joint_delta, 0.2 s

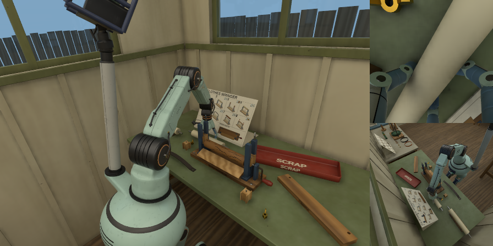R joints -22 45 83 -6 43 26, 507 217 19, 0 0 -100, 100 -1 0, 54, tips 0 -31 151, 31 20 148, -30 21 147. Torso joints 208. Base. Camera -347 -580 740, 57 68 -45, 74 -67 -8

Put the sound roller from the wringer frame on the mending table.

R501502499500499499503t500496500i502500500m497500500 B500500500
